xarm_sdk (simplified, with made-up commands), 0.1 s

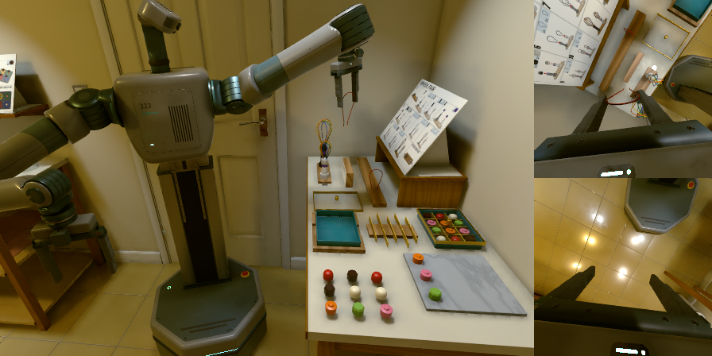R 465 -236 78, 0 0 -100, 0 100 0, 128. L -37 712 335, 0 11 -99, 35 -93 -10, 73. Base. Camera 1152 160 635, -88 14 -45, 18 98 -6
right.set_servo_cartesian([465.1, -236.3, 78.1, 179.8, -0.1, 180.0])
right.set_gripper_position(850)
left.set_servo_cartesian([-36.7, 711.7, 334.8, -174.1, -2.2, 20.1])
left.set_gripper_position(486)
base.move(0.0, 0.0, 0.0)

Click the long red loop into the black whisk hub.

right.set_servo_cartesian([465.1, -236.2, 78.2, 179.8, 0.0, 180.0])
left.set_servo_cartesian([-63.5, 688.0, 356.7, -173.9, -2.8, 31.5])
left.set_gripper_position(421)
